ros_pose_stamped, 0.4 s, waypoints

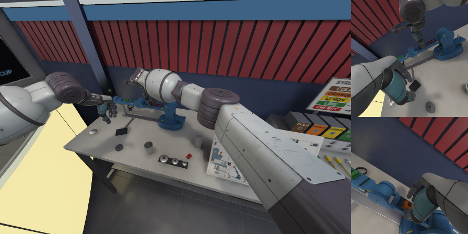R 917 223 1024, 0 0 -100, 98 -22 0, 34, tips 21 29 153, 29 86 154, 6 83 155. L 658 380 1080, -1 0 -100, -100 -1 1, 30, tips 21 -32 153, 30 -83 155, 5 -83 155. Base. Head 3 39. Camera 188 5 1480, 78 4 -63, 5 -100 0
right_pose: {position: {x: 0.9171, y: 0.2225, z: 1.0241}, orientation: {x: -0.781, y: -0.625, z: 0.001, w: 0.001}}
right_gripper: {position: 0.0344}
right_thumb: {thumb_x: 0.0213, thumb_y: 0.0294, thumb_z: 0.1530}
right_index: {index_x: 0.0295, index_y: 0.0855, index_z: 0.1543}
right_middle: {middle_x: 0.0063, middle_y: 0.0831, middle_z: 0.1546}
left_pose: {position: {x: 0.6585, y: 0.3804, z: 1.0801}, orientation: {x: 0.710, y: -0.704, z: -0.003, w: 0.004}}
left_gripper: {position: 0.0304}
left_thumb: {thumb_x: 0.0214, thumb_y: -0.0321, thumb_z: 0.1535}
left_index: {index_x: 0.0295, index_y: -0.0828, index_z: 0.1547}
left_middle: {middle_x: 0.0055, middle_y: -0.0831, middle_z: 0.1547}
base: {forward: 0.0000, left: 0.0000, turn_left: 0.000}
head: {pan: 0.053, tilt: 0.681}

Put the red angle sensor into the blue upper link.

right_pose: {position: {x: 0.9149, y: 0.2225, z: 1.0293}, orientation: {x: -0.780, y: -0.626, z: 0.002, w: 0.001}}
right_gripper: {position: 0.0301}
right_thumb: {thumb_x: 0.0213, thumb_y: 0.0328, thumb_z: 0.1531}
right_index: {index_x: 0.0295, index_y: 0.0838, index_z: 0.1547}
right_middle: {middle_x: 0.0063, middle_y: 0.0832, middle_z: 0.1545}
left_pose: {position: {x: 0.6584, y: 0.3804, z: 1.0799}, orientation: {x: 0.706, y: -0.709, z: 0.000, w: 0.003}}
left_gripper: {position: 0.0310}
left_thumb: {thumb_x: 0.0216, thumb_y: -0.0322, thumb_z: 0.1535}
